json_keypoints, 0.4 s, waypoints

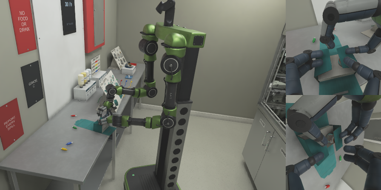R 451 -119 939, 53 44 -72, 49 54 69, 43, tips 0 -30 129, 12 31 130, -12 30 130. L 447 -96 930, 63 -65 -43, -75 -64 -14, 45, tips 0 32 129, 12 -31 131, -12 -30 130. Base. Camera 578 1271 1780, -28 -87 -41, -96 28 7
{"right": {"points": [387.4, -172.6, 1025.6, 435.4, -136.5, 917.1, 466.0, -102.4, 960.2], "thumb": [0.0, -29.7, 129.1], "index": [11.5, 30.5, 130.2], "middle": [-11.5, 30.2, 130.2]}, "left": {"points": [371.1, -18.1, 982.0, 422.2, -116.6, 925.9, 471.3, -74.7, 934.8], "thumb": [0.0, 31.6, 129.4], "index": [11.5, -30.8, 131.0], "middle": [-11.5, -30.4, 130.4]}, "base": [0.0, 0.0, 0.000]}

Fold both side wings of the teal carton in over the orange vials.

{"right": {"points": [387.5, -172.8, 1024.4, 434.2, -138.0, 914.1, 467.4, -101.0, 961.0], "thumb": [0.0, -34.9, 130.0], "index": [11.5, 30.9, 130.1], "middle": [-11.5, 30.6, 130.2]}, "left": {"points": [361.7, -22.5, 975.2, 422.3, -115.6, 919.4, 467.5, -69.9, 930.3], "thumb": [0.0, 31.6, 129.3], "index": [11.5, -30.7, 131.0], "middle": [-11.5, -30.4, 130.0]}, "base": [0.1, 0.1, 0.000]}
